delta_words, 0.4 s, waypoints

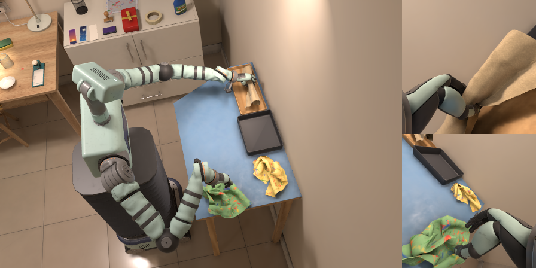R -47 1465 637, -17 99 -3, 97 17 18, 40, tips 13 13 105, 18 66 105, 3 66 106. L 137 1562 1255, 44 90 8, -88 45 -16, 10, tips 12 -25 105, 18 -48 106, 3 -47 106. Base. Camera 1616, -7 85 52, 100 9 0

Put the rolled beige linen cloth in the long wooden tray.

R right 0 tipaway 0 close 1t500500500i500500500m500499500 L left 5 down 13 tipright 1 close 10t500496499i500502499m500501500 B500500500
